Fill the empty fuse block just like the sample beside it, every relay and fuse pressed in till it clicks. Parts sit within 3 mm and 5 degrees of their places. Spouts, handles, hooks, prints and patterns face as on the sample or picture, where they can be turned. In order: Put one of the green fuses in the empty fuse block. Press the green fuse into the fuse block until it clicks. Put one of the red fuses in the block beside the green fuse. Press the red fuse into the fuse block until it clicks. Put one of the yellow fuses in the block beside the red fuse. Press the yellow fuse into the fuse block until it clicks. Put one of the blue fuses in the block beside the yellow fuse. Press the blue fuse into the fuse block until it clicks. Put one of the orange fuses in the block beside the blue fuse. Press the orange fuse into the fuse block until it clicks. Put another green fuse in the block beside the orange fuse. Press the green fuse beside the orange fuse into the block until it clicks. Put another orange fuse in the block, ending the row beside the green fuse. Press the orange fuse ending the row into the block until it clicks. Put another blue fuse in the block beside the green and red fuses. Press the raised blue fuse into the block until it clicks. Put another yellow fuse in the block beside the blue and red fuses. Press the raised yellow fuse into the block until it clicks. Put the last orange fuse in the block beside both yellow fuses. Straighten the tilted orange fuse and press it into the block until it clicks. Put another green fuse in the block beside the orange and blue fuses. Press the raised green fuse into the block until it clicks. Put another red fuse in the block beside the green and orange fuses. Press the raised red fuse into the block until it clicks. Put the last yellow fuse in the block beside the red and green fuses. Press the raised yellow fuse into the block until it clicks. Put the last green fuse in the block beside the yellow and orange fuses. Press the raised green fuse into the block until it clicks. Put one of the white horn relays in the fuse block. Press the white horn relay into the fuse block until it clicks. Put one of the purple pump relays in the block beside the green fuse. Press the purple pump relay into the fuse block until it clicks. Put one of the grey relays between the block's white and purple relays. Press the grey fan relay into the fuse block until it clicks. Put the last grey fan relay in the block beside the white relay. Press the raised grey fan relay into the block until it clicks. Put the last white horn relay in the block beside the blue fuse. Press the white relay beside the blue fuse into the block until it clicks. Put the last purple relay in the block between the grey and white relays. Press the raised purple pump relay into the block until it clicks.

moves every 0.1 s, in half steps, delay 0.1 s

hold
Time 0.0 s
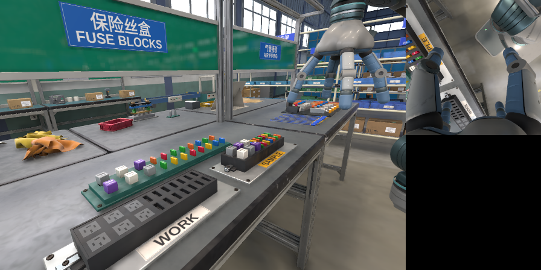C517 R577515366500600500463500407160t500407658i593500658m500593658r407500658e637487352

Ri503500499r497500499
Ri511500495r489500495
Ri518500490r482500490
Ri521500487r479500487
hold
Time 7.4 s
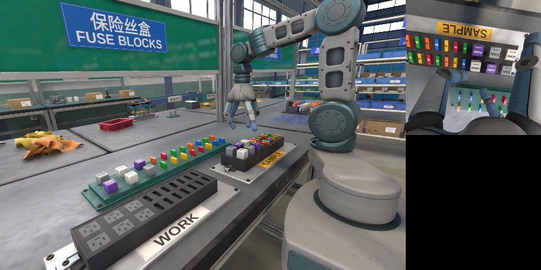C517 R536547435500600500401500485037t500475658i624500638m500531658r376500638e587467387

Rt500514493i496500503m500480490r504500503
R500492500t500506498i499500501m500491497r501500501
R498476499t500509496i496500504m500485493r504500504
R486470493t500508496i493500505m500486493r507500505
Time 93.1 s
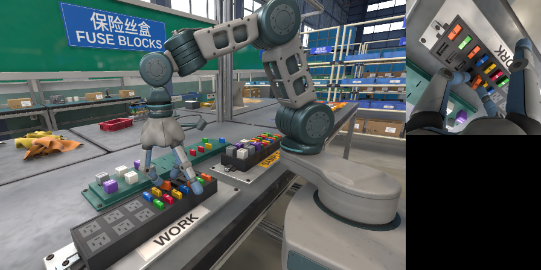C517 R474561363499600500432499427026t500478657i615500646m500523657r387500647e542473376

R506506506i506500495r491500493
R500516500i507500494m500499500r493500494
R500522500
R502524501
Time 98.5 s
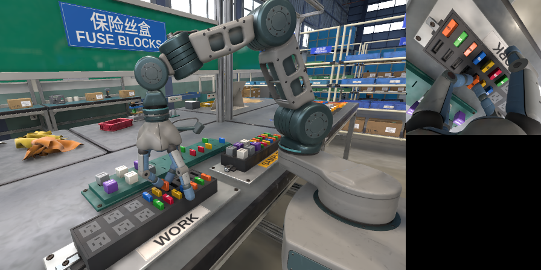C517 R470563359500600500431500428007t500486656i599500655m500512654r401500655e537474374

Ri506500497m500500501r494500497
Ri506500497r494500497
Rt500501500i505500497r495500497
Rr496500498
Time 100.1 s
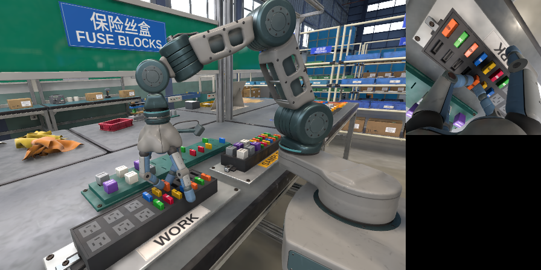C517 R471565360500600500431500428004t500488655i598500656m500511655r402500656e537474375

R500506500
hold
hold
R500500500t500504498m500492496
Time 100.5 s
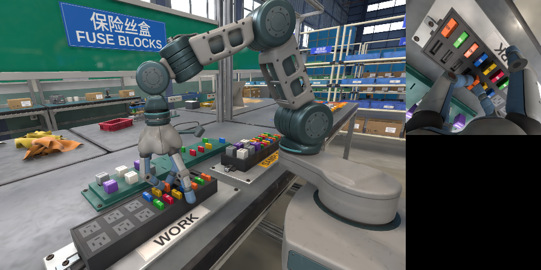C517 R471565360500600500431500428005t500488655i598500656m500511655r402500656e537475375

R500498500t500501500m500497499
R500496500t500499500m500501500
R500492500t500497500m500503500
R499484502t500497499m500503499
R504478506
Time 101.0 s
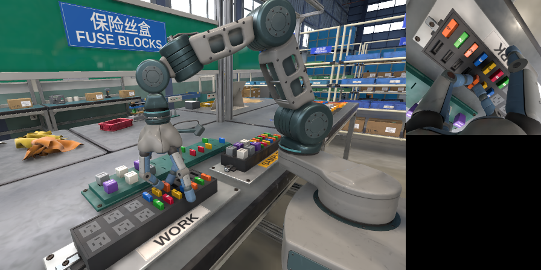C517 R471564360500600500431500428010t500485656i598500656m500514655r402500656e537474375

R516480514t500497501i510500495m500504501r490500495
R523486523t500496502i517500490m500505502r485500491
R517494519t500496502i517500489r486500491
R506506506i514500490m500504502r485500488
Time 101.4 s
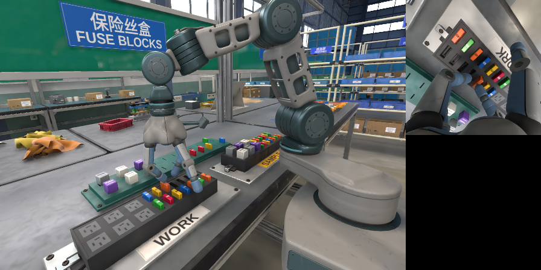C517 R474560364499600500431500428018t500481657i609500650m500518656r391500650e541473376

R500516500i511500492r489500491
R500522500t500499500i508500494r491500493
R502526501
R502532501m500505503
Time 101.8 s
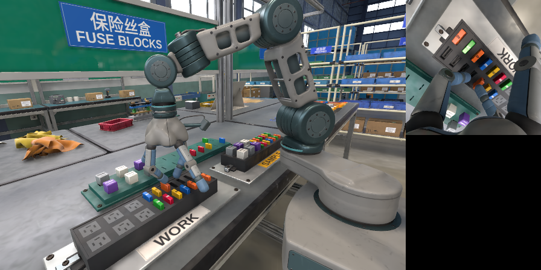C517 R474562363499600500431499427019t500479657i622500640m500517655r378500640e542473377

R503530503m500507504
Rm500509505
Rm500511506
Rm500512507
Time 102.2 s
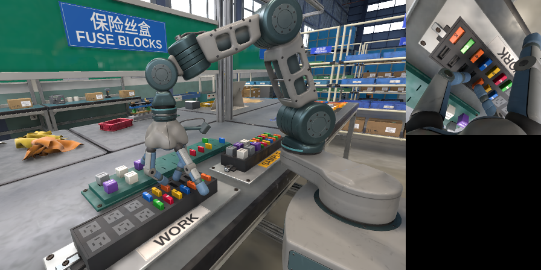C517 R474564363498600499431498427017t500479657i623500639m500515653r377500639e541473377

Rm500514508
R504508506m500515508
R504488508m500516509
R501470522m500515507
R499458544
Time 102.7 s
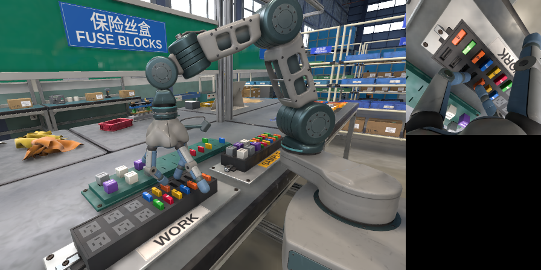C517 R475562364499600499431499428028t500479657i623500639m500526660r377500639e542473377

R501460575m500496498
R501478598m500491496r499500499
R499490610i501500499
R499498614
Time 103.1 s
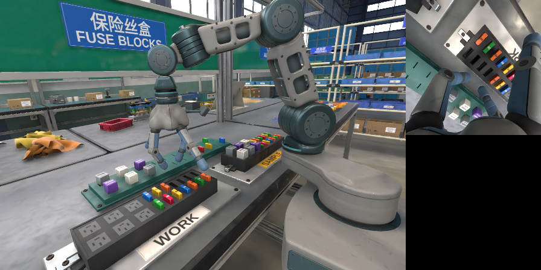C517 R475555381500600500431500428027t500479657i623500639m500525659r376500638e545472383

R499500614m500498499e495516538
R499500614
R501500615
R497500614
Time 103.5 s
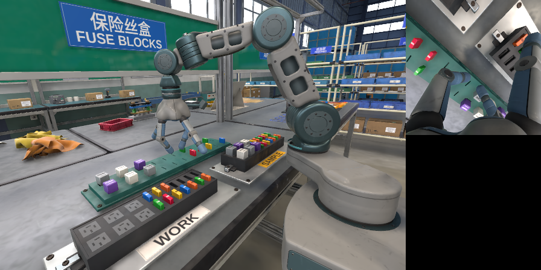C517 R475555406500600499431500427024t500479657i624500638m500522658r376500638e543476391

R497502614
R500504613
R501516604
R498532587
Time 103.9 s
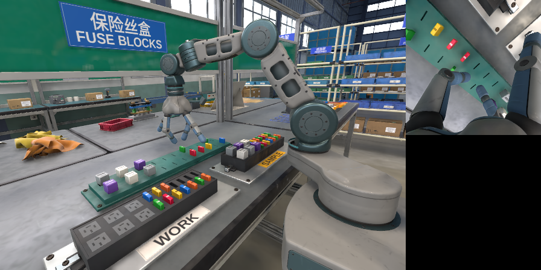C517 R475555430500600499431500427024t500479657i624500638m500522658r376500638e539480401

R497544561
R499546532
R500534511
R499516502
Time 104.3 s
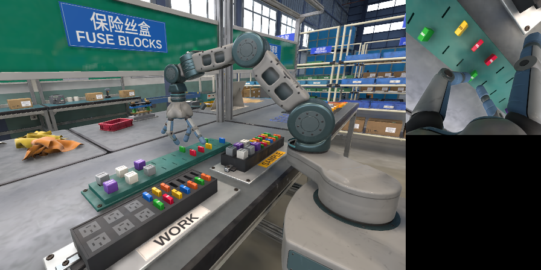C517 R475564441500600500431500428024t500479657i624500638m500522658r376500638e536484406

hold
hold
hold
R501512498t500504500m500494499
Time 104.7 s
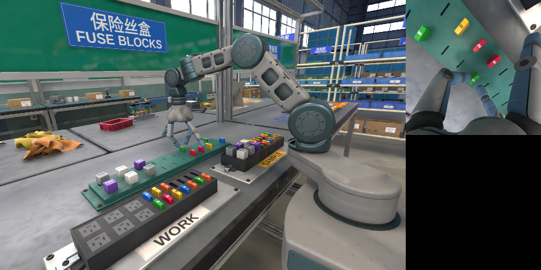C517 R474565441500600500431500428024t500479657i624500638m500522658r376500638e536485406

R501522498
R500520500t500504500m500495500
R500512500t500504500m500496500
Rt500504500m500496500
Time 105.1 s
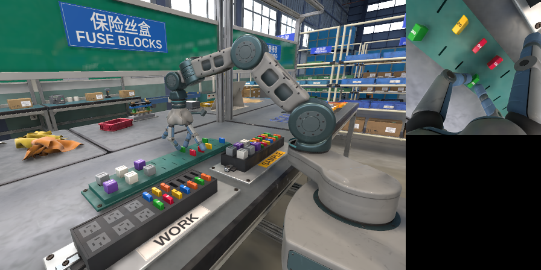C517 R474569441500600500431500428014t500483657i624500638m500516657r376500638e535485406

Rt500505500m500495500
Rt500505500m500495500
R500496500t500501500m500499500
R500478500t500503498i499500501m500494497r501500501
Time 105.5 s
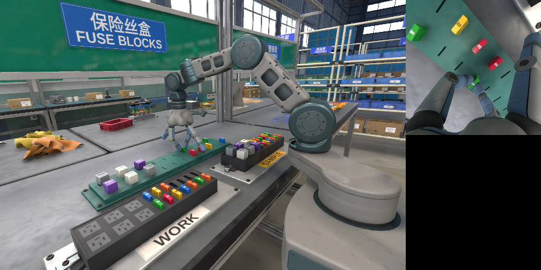C517 R475569441500600500431500428007t500487658i624500638m500513658r376500638e535485406

R501458498t500507496i496500504m500488493r504500504
R500446481t500509495i493500506m500485491r507500506
R500446458t500509495i493500506r507500506
R501458426t500510495i493500505m500485492r507500505
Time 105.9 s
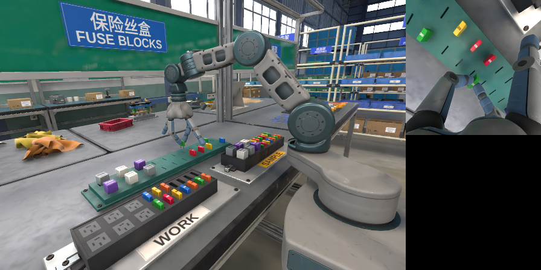C517 R475559437499600500431500428004t500488657i618500643m500512657r382500643e538481403

R503474403i493500505r507500505
R503488393t500509495i493500505r507500505e524480458
R501496390i493500505r507500505
R501500390i493500505r507500505
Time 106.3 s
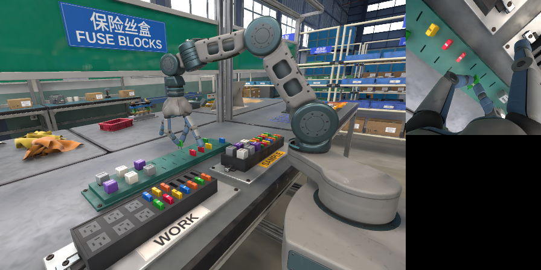C517 R475556415499600501431500428004t500488657i610500649m500512657r390500649e543476393

R502500388i493500504r507500504
R502500388
R504500389
R502500388i497500502r503500502
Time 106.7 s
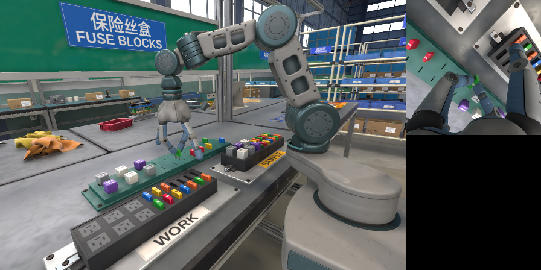C517 R475556391499600501431500428004t500488657i603500653m500512657r397500653e546473385

R501500390i496500502r504500502
R501504396
R502510407i499500500r501500500
R500516434i499500500r502500500
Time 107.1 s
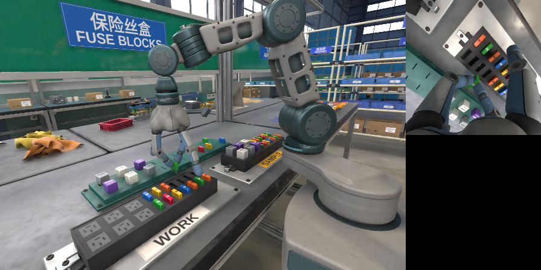C517 R476557369500600501431500428004t500488657i600500655m500512657r400500655e545472378

R500520464i498500501r502500501
R502514488
hold
hold
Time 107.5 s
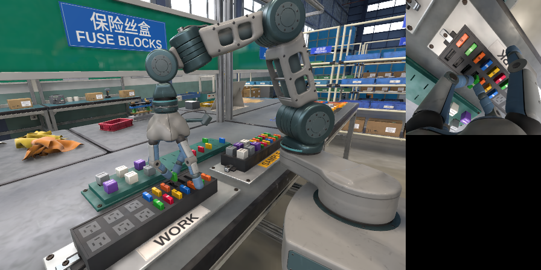C517 R476559365500600500431500428004t500488657i598500656m500512657r402500656e544472377

R499500502
hold
hold
R500514500
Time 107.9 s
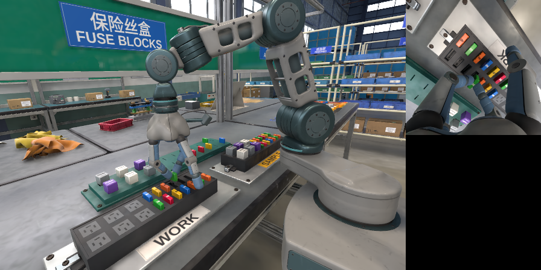C517 R476559365500600500431500428004t500488657i598500656m500512657r402500656e543472377

R498526499500498500500
R498530499
R500526500
R502516501
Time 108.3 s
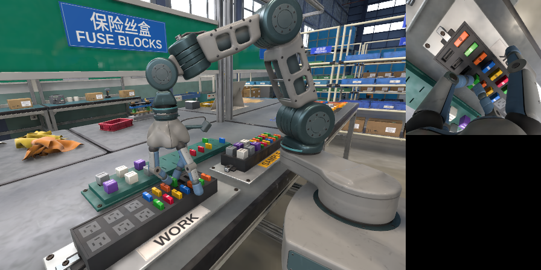C517 R475564365500600500432500427004t500488657i598500656m500511657r402500656e542473377

hold
R500506500
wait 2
R500504500t500504498m500493496
R500502500t500500501m500501500
R500500500t500498500m500502500
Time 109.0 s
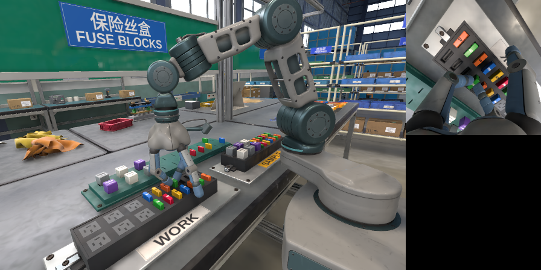C517 R476565365499600500432500427004t500488657i598500656m500511657r402500656e542473377

R500496500t500496499m500504500
R500486500t500492499i508500496m500509500r492500496
R503478503t500492500i515500491m500510501r485500491
R514478516t500496501i515500491r484500490
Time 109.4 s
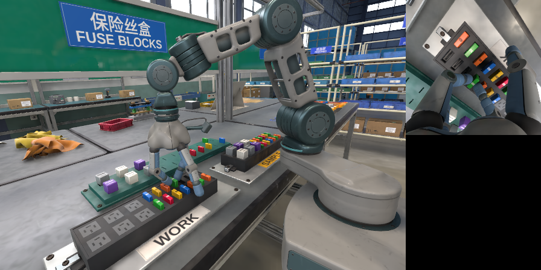C517 R476563365500600500432500427017t500481656i602500654m500517657r398500654e543472377

R525484526500502500500t500499501i514500490m500503501r486500490
R520496520i513500490r488500491
R508506507i510500492m500499500r491500493
R498516499r494500495
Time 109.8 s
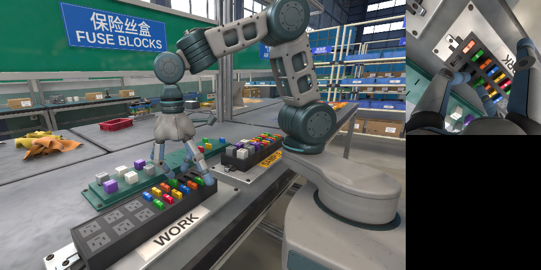C517 R479561368499600500431500428025t500479657i617500644m500522658r383500644e547471379

R498520499i503500497
R501528503501500498500m500502501r498500498
R503532503m500505503
R505528504m500507504
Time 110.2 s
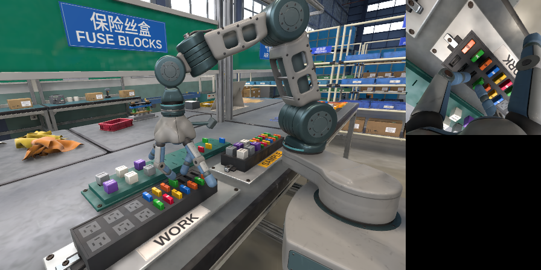C517 R479563368499600500431499427019t500479658i624500638m500517654r377500638e546472379

Rm500509505
Rm500510506
Rm500511507
Rm500512507
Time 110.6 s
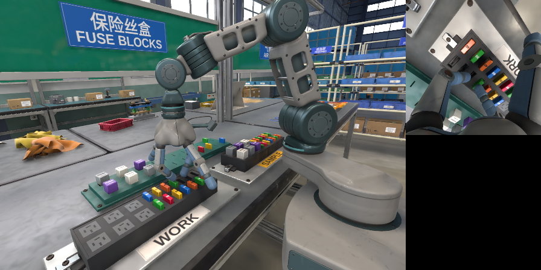C517 R479564368498600499431498427018t500479658i624500638m500516654r376500638e546472379

R504510506m500513508
R504490506m500514508
R502470518m500514507
R503454539
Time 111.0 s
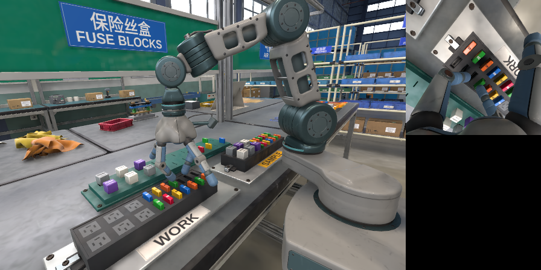C517 R479561370500600500431499427030t500479658i624500638m500528661r376500638e547471379

R508456567m500497498
R511472593m500492496
R510488608
R510496612
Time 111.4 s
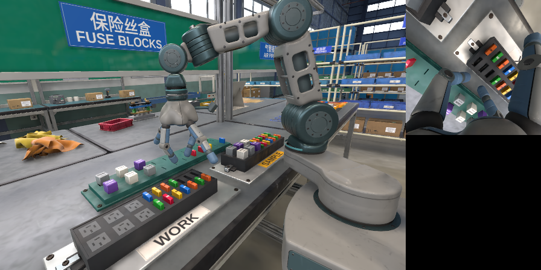C517 R481554385500600500431500427027t500479658i624500638m500525659r376500638e550471382

R513500611m500498499e507512534
R513500611
R513502611
R511506610
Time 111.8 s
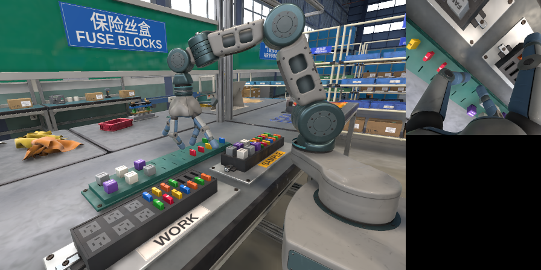C517 R484554411500600500431500427024t500479658i624500638m500522658r376500638e551473392

R509520599
R509536582
R506548553
R503548527
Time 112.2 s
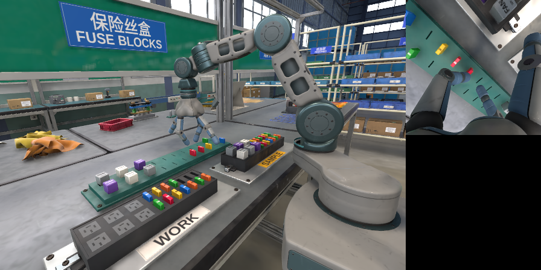C517 R486561429500600500431500427024t500479658i624500638m500522658r376500638e549477399

R501534509
R499516502
hold
hold
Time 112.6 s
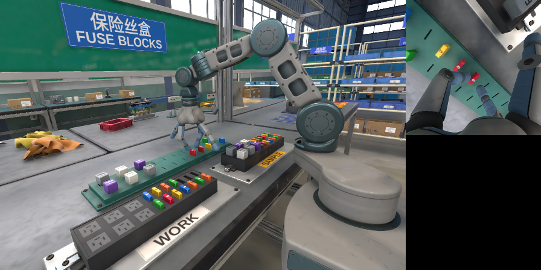C517 R486565430500600500431500427024t500479658i624500638m500522658r376500638e547478400

hold
R501512498t500505500m500494500
R501522498
R500522500t500505500m500494500
R500512500t500505500m500494500
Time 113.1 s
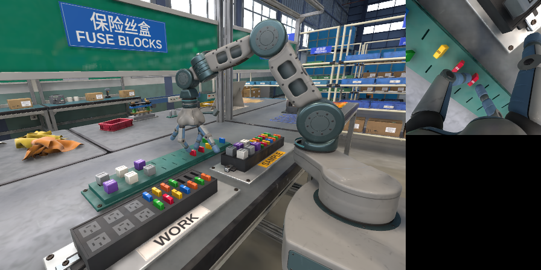C517 R486568430500600500431500427017t500482658i624500638m500518658r376500638e547478400

Rt500505500m500494500
R500500500t500505500m500494500
Rt500501500m500498499
R500496500t500504497i498500502m500492495r502500502
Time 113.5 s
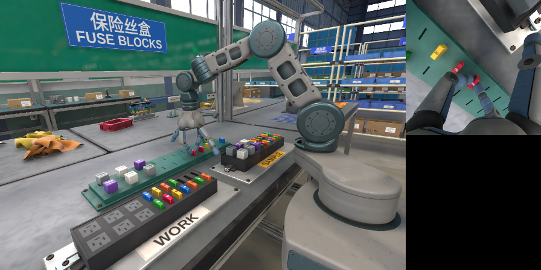C517 R486569430500600500431500427006t500487658i624500638m500513659r376500638e547478400

R500480500t500508495i496500504m500487492r506500505
R501462498t500510494i493500506m500484491r507500506
R500448483i493500505r507500505
R497444463i493500505r507500505
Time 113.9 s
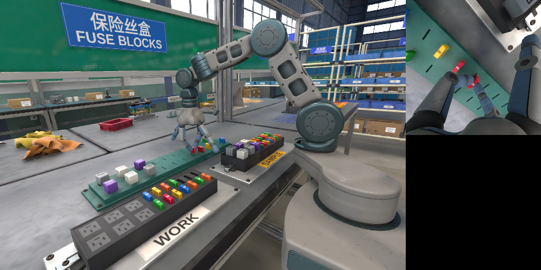C517 R486564429500600500431500427004t500488657i619500643m500511657r382500643e549476398

R492456433i493500505r507500505
R491474412i493500505r507500505
R490488399i493500505r507500505
R489496394i493500504r507500504
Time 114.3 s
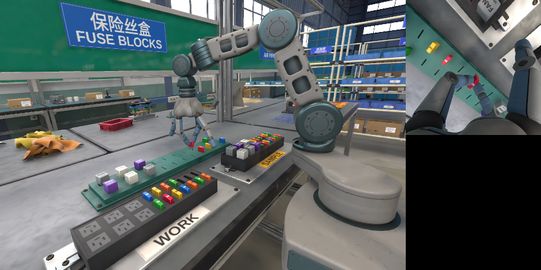C517 R485556414500600501431500428004t500488657i610500648m500511657r390500649e551473391

R490500392i493500504r507500504
R492500393i492500504r508500504
R491500395
R489500396i494500503r505500503
